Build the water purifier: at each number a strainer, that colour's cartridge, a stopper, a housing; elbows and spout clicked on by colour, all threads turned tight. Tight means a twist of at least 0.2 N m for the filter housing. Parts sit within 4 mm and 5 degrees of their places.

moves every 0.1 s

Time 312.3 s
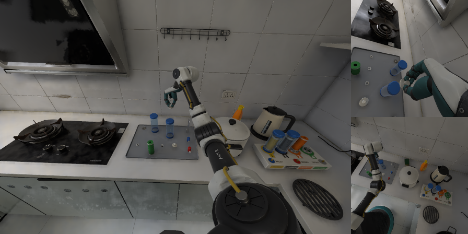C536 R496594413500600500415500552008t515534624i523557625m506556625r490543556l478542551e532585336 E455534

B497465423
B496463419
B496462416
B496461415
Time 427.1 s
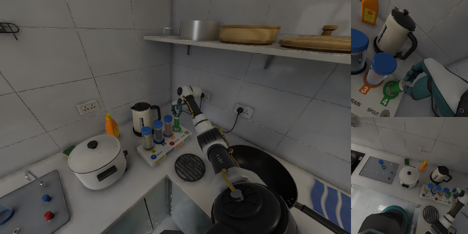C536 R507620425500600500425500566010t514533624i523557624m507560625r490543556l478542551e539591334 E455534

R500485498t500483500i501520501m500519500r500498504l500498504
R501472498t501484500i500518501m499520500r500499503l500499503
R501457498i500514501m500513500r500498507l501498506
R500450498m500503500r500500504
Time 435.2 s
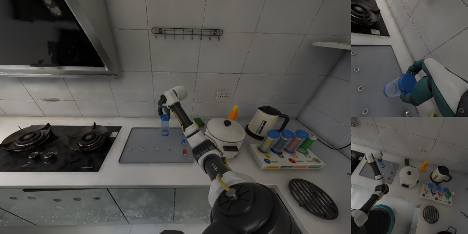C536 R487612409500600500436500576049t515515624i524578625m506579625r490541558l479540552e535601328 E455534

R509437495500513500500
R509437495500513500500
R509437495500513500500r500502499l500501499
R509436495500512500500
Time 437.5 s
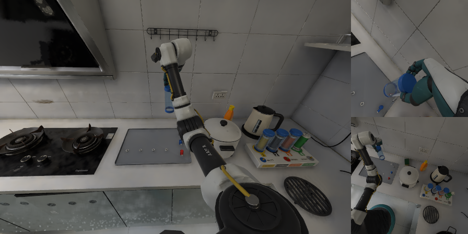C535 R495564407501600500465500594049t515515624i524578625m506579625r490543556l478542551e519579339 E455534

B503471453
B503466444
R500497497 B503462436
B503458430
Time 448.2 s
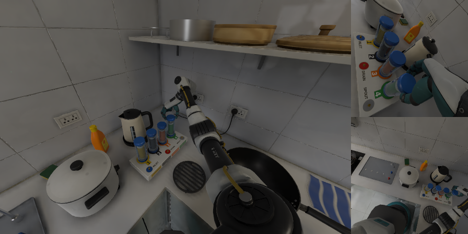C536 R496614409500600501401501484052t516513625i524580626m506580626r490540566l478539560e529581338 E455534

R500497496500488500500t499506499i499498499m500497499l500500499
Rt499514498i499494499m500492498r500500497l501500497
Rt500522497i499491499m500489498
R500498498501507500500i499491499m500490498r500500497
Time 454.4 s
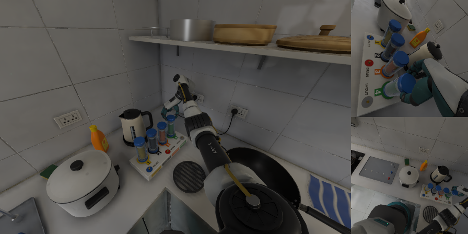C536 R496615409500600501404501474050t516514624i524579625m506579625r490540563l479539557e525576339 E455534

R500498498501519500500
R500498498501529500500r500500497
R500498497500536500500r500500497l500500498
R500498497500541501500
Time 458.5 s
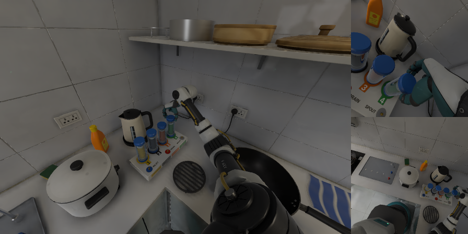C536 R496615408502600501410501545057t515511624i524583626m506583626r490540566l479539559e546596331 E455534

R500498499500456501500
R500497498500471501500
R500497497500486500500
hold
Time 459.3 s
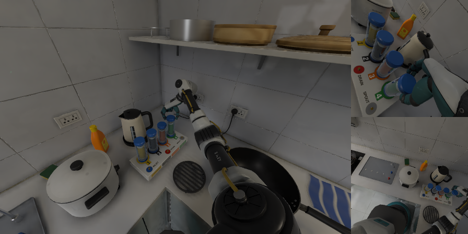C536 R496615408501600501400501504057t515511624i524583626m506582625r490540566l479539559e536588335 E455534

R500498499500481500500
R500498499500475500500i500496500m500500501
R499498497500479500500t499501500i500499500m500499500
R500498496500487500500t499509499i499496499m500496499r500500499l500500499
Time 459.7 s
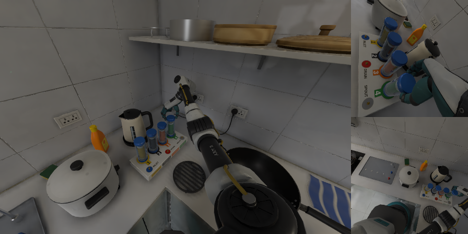C536 R496615409500600501403500477053t516513625i524581626m506581626r490540566l479539559e526578339 E455534

Rt500517498i499492499m500491498r500500497l500500497
Rt500522496i499491498m500490497l501500497
R500498498501507500500r500500497
R500498498501516500500t500521497i499489499m500489498r500500497l501501498
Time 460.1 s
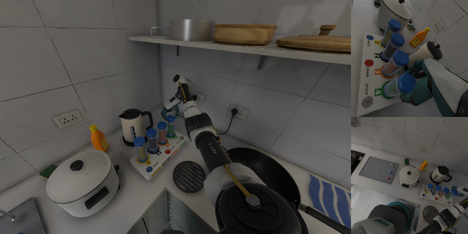C536 R496615409500600501403501475050t516515624i524580625m506579625r490540563l479539556e526577339 E455534

R500498497501525500500t500521496l500500498
R500498497500533500500r500500497l500500498
R500498497500539501500i499490499r500500497l500500498
R500498497500544501500
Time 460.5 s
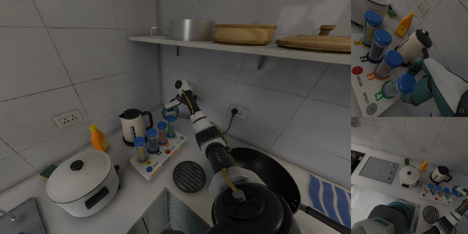C536 R497615409501600501401501515050t515515624i524579625m506580625r490540559l479539554e540591334 E455534

R499498497500548501500r500501498l500501498
R499498498500552501500
R499498498501555501500
R499498498501557501500t503520497r499501499l500501499
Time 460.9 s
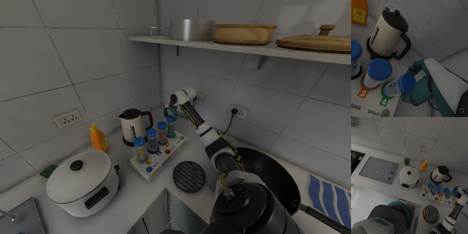C536 R496615408501600501431500572050t514515624i524580625m506580626r491541558l479540552e548600327 E455534

R500498498501558501500
R500498499500558501500
R500498498500558500500t504520497m499488497r500501499l500501499
R500498498500558500500
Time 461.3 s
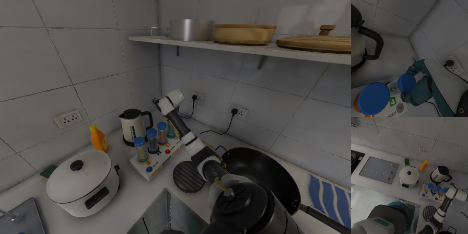C536 R496615409499600501499499600050t515515624i524580626m506580626r490541557l478541551e531609324 E455534

R501498498500559500500
R501498498500559500500
R500498498500558500500
R500498497500554500500t500521496r500501499
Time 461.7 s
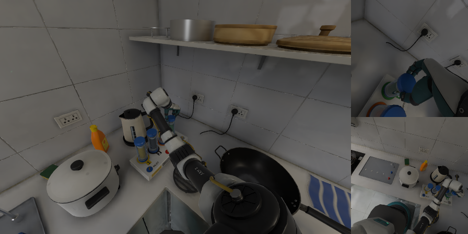C536 R497615409499600501569500573050t517515624i524580626m506579625r490542556l478542551e510603324 E455534

R500497497500543499500
R500497497500530499500
hold
R501497497500505500500
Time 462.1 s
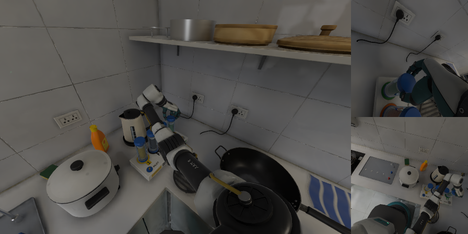C536 R497615408501600501593499536050t517515624i524580626m506579625r490543555l478542551e501593327 E455534

Rt499520496i499489498m501489497
hold
Rt498518497i499491499m500491498
Rt499507499i499496500m499496499
Rt500499500i500501500m499501500
R500497498500498500500t500497500i500503500m500503500
R500497498500496500500t500497500i500503500m500503500
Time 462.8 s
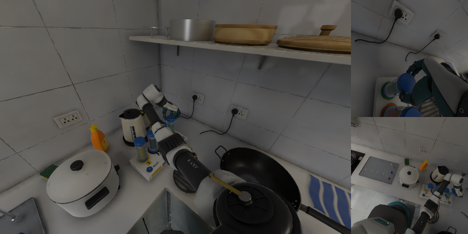C536 R497615408501600501593499536054t518513624i525582626m506581625r490543555l478542551e501593327 E455534

R500498498500487500500
R500499498500477500500r500500501l500500501
R500499499500463500500t499499500i500499500r500499504l500498504
R500498499500452499500t498500500r500497505l500499503
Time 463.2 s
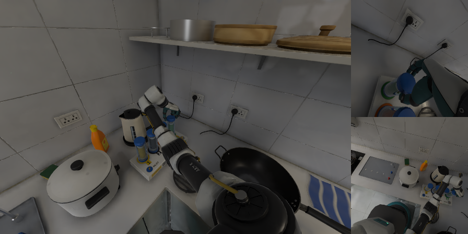C536 R497615408500600501580499560057t517511624i524583626m506583625r490542557l478542552e506600325 E455534

R500498498500446499500i499499500r500498506l500499504
R500498498500444499500r500499503
R500498498500444500500t499500500r500500502l501498504
R500498498500443500500r500500502
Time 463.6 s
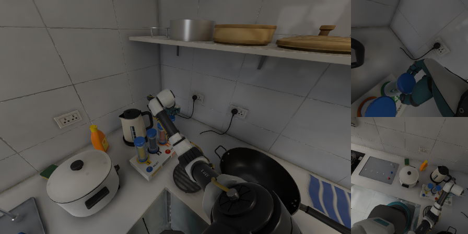C536 R497615409501600501521499598057t516511624i523583626m506583625r490540562l478540556e524609323 E455534

R500498498500444500500l501499503
R499497498500444500500r500500502
R499497498499444500500r500500502
R499497498499444500500
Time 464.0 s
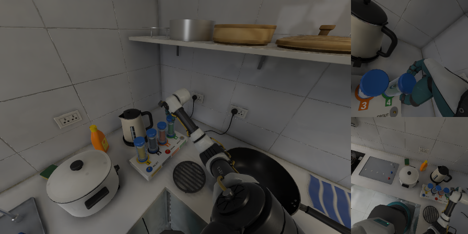C536 R496615408501600501449500586057t515511624i523583626m506583625r490540564l479539559e545603326 E455534

R500498499499445500500
R501498500500446500500m501499500
R501498500500450500500
R500497499500455500500
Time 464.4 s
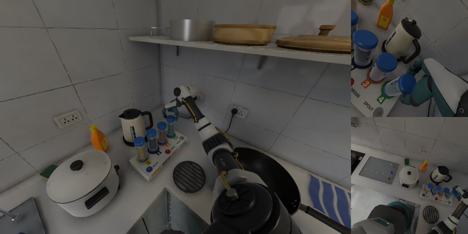C536 R496615409501600501405501532057t515511624i523582626m506583625r490540565l479539559e544594332 E455534

R499497498500468500500
R499497497500483501500r500500501
R501498498500495500500l500500501
hold
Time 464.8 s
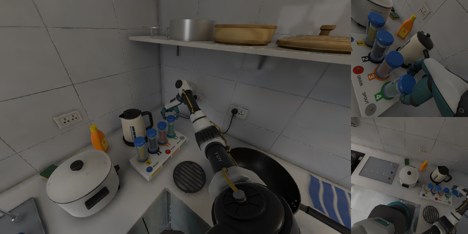C536 R496615408500600501400500503057t515511624i523582626m507583625r490540566l479539559e537589335 E455534

hold
R500498498500491500500t500505500i500495500m500495500
R500498499500481500500
R500498499500475500500t500505500i500495500m499500500
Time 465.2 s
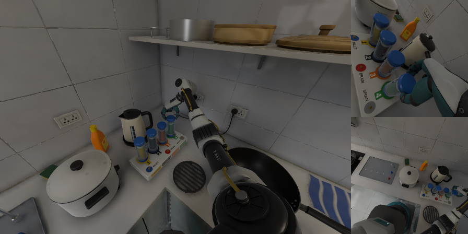C536 R496615409500600501400500493053t516513624i523580626m507581626r490540566l479539560e532585337 E455534

R500498497500479499500i500499500m500498500
R500498496500487499500t499512499i500495500m500495499r500500498l500500498
Rt499519497i499491499m500490498r500500497l501500497
Rt500521496i499490498m500490497
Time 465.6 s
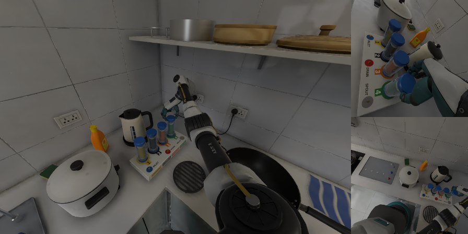C536 R496615409500600501404501473051t516514624i524579626m506580626r490540565l479539558e525576339 E455534

R501498498501507500500t500522496i499489498m500489497r500500497l501501497
R500498498501516500500r500500497
R501498498501524500500l500500498
R501498497500532501500r500500497l500500498
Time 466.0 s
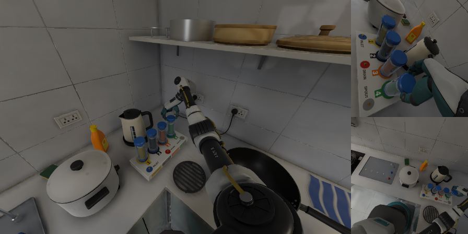C536 R497615409501600502401501490050t515514624i524579625m507580625r490540561l479540555e531584337 E455534

R500498498500538501500
R500498497500544501500r500500497l500501498
R500498497501548501500
R500498497501551501500r500501498l500501498
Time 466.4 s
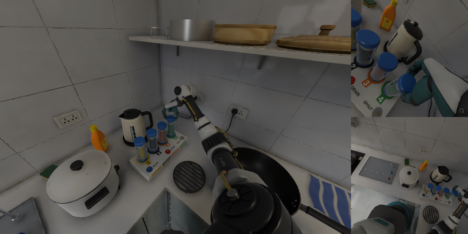C536 R496615408501600501410500543050t514515624i524579625m507580625r490540558l479541553e546595330 E455534

R500498498501555501500
R500498498501557501500t503520497m499488498l500501498
R500498498501558501500t504520497r499501499
R500498498501558501500
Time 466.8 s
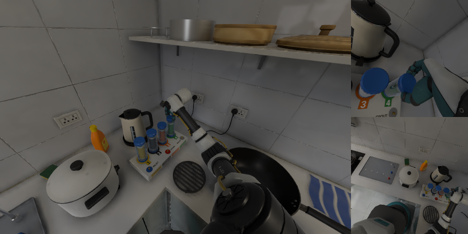C536 R496616408500600501461499592050t515515624i524579625m506581626r490541557l478542551e543605325 E455534

R501498498500558501500
R501498498500558500500r500502499
R501498498500559500500
R500498498500559500500
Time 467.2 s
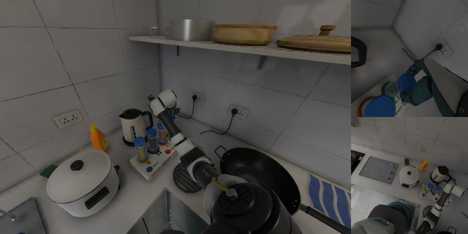C536 R497616409499600501535499594050t517515624i524579625m506580626r490543556l478542551e520608323 E455534

R500498498500559500500
R500498497500555499500
R500497497501544499500t499521496
R501497497501530499500
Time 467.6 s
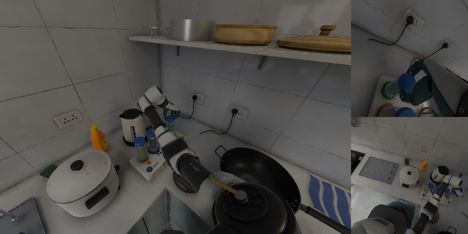C536 R497616408500600501587499549050t517515624i524579625m506580626r490543556l478542551e503597326 E455534

R501497497501516500500
hold
R501497497500501500500
hold
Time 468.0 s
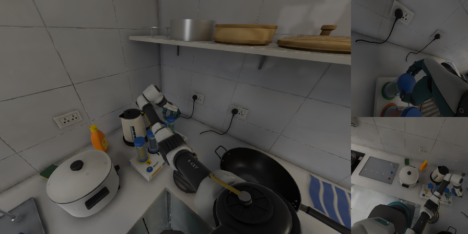C536 R497616408500600502593499536050t517515624i524579625m506580626r490543556l478542551e501593327 E455534

hold
Rt499518497i499490499m500490498
R501497497500499500500t499508499i499495500m500495499
R501497497500498500500t500499500i500501500m500501500
R501498497500495500500t500497500i500503500m500503500
R500498498500485500500i500503500m500503500
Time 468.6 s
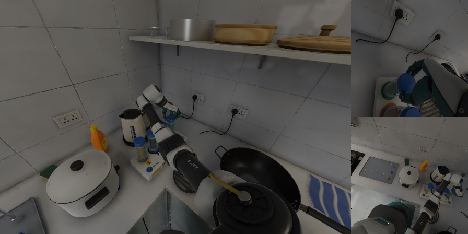C536 R497615408500600501593499538054t518513624i524581626m506581626r490543556l478542551e501594326 E455534

R500498498500474500500t499498500
R500498499500460500500
R500498499500451499500t499499500r500498502l500499502
R500498499500445499500r500498504l500499504
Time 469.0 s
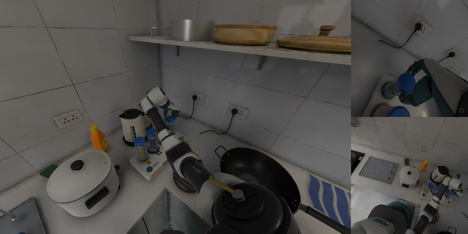C536 R497616409500600501566499575057t517511624i524583626m506583626r490543556l478542551e510604324 E455534

R500498498500444499500t499500500m500499500l500499503
R500498498500444499500t499500500l501498505
R500498498500444499500t499500500r500499505l501499504
R499498498500444500500i499499500l500500503
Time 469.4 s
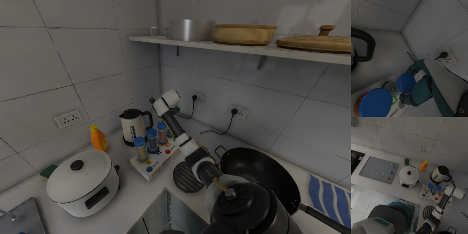C536 R497616409502600501498499600057t516511624i524583626m506583626r490541561l479539556e531609323 E455534

R499498498499444500500r500500504l500500502
R499498498499444500500r500500502
R499497498499444500500
R500497499499445501500r500500501l501500501
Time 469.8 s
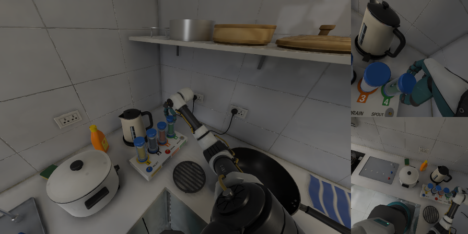C536 R496616408502600501432500573057t515511624i523583626m506583626r490540565l478539558e547601327 E455534

R500497499499446501500m500499499
R501497500499450501500
R500498499500456500500
R500497498500471500500
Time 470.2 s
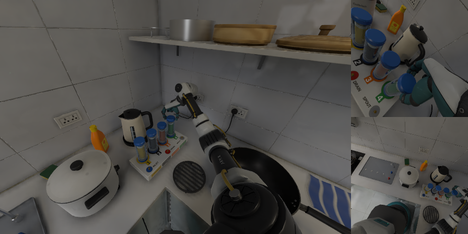C536 R496616409501600501401500516056t515511624i523582626m506582625r490540565l479539559e540591334 E455534

R499498497500486500500
hold
hold
hold
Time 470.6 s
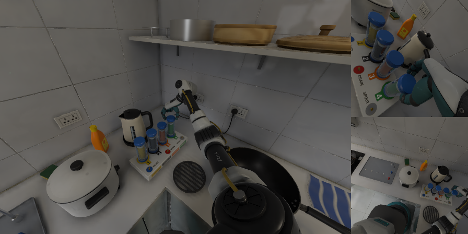C536 R496616408500600501400500504056t515511624i523582626m506582625r490540565l479539559e536588335 E455534

hold
R500498499501490500500t500505500i500496500m500496501r500500501l500500501
R501498499501481500500
R500498498500475500500i500495500m500495500
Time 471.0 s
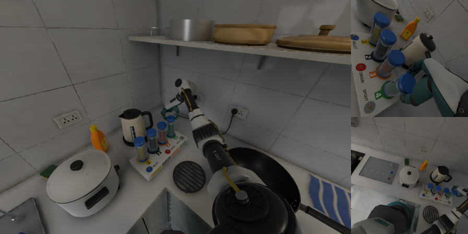C536 R496616409500600502400500492053t516513624i523580626m506581626r490540566l479539560e533585337 E455534

R500498497500479499500i500498499m500498499
R500497497500487499500t499512498i500495499m500495498r500500497l500500498
Rt499520497i499492499m500492498
Rt500521496i499491499m500491498l501500497
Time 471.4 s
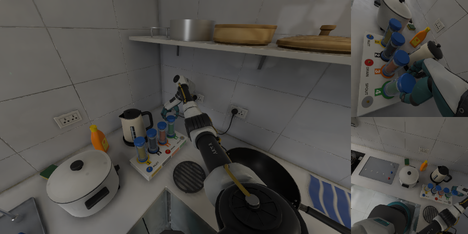C536 R497616409500600501404501473051t516514624i524580625m506580625r490540564l479539558e525576339 E455534

R500498497500506500500t499521497i499489499m500489498r500500497l501500497
R500498497500515500500r500500497
R500498497501524500500l500500498
R501498497501533500500t501521496r500500497l500500498
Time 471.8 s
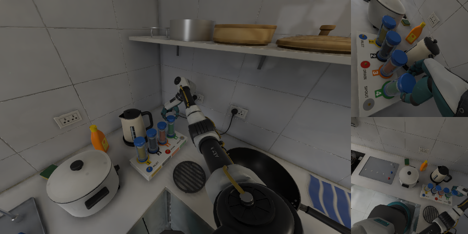C536 R497616409501600501401501489050t515514624i524579625m506580625r490540561l479539555e531584337 E455534

R500498498500539501500
R500498497500543501500r500501497l500501498
R500498497500547501500
R500498497501551501500
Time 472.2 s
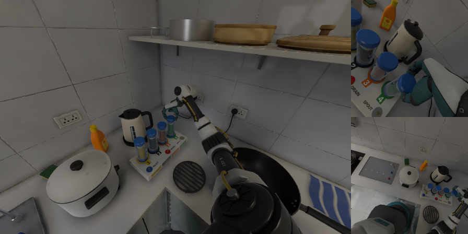C536 R496616408501600501409500543050t514515624i524579625m506580625r490541558l479540553e546595330 E455534

R500498498501555501500t503520497r499501498l500501498
R500498498501557501500
R500498498500558501500
R500498498500559501500
